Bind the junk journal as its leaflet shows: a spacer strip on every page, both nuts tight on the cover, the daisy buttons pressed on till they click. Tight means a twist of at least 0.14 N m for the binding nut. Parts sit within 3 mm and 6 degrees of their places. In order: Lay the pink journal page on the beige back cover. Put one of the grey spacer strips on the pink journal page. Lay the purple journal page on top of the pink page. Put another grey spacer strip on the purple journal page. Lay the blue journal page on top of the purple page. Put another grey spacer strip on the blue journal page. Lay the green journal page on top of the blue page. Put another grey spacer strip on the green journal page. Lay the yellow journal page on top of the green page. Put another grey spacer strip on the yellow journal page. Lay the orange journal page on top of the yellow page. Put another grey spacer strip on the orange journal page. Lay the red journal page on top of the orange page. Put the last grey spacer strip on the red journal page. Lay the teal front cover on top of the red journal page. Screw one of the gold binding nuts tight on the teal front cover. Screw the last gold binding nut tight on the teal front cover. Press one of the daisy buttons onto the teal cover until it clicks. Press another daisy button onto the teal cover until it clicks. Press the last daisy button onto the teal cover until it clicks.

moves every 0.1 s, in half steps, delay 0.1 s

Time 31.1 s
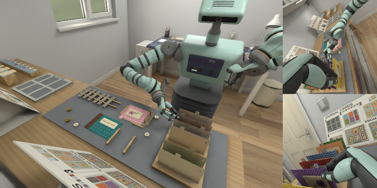C536 R543604356582534454452499413000t513533605i518543606m504543606e480598459 L594571369500600500600500506000t512466604i518458605m504459605e689519378

Rt505533480i498476486m501488493
R501494503t506533480i500476486
R501478503
R499460504t505533480
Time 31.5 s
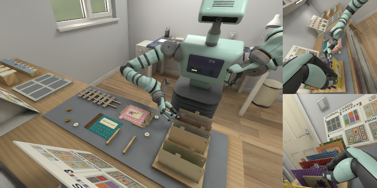C536 R543604356582534454451499413000t513534604i517541605m502542605e480598459 L594571369500600500600500506000t512466604i518458605m504459605e689519378

R483448511503500499500
R460442521508502497500
R436452533512502496500
R419468540515502495500
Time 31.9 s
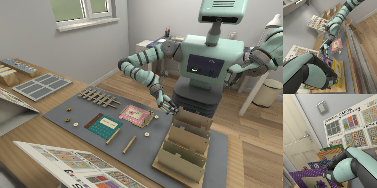C536 R539594358582535454451502413000t513535604i517541605m503542605e476588461 L594571369500600500600500506000t512466604i518458605m504459605e689519378

R411474543517502494500
R410476541520504493500
R418482535524504492500
R431492529531504491500
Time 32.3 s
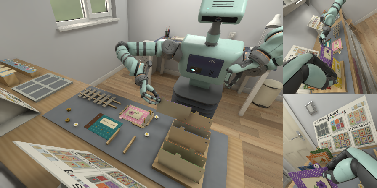C536 R520589367583536457449516415000t513535604i517541605m503542605e473566476 L594571370500600500600500506000t512466604i518458605m504459605e689519378

R445498522535504487500
R453502516535506487500
R458504516534506489500
R458506516534504489500
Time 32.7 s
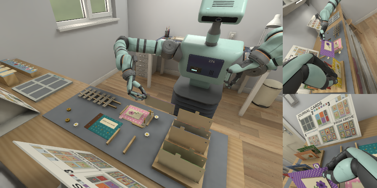C536 R508588372584539462449537423000t513535604i517541605m503542605e473561481 L594571370500600500600500506000t512466604i518458605m504459605e689519378

R458506516534504489500
R458506516534506489500
R458506514534506489500
R460506515534506489500
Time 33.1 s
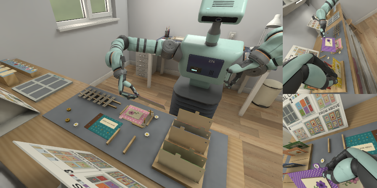C536 R496591376587539470451563440000t513535604i517541605m503542605e473560479 L594571370500600500600500506000t512466604i518458605m504459605e689519378

R460508515534506489500
R463510514534506489500
R469514509534506489500
R474520507534504489500
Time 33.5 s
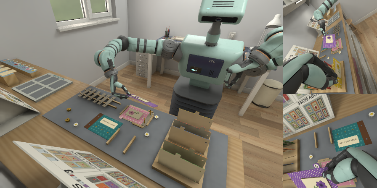C536 R487593379589538476455580460000t513535604i517541605m503542605e473560474 L594571370500600500600500506000t512466604i518458605m504459605e689519378

R480526503534504489500
R485530501533506491500t504532480i497475485
R487534499533506491500
R492536499534504489500
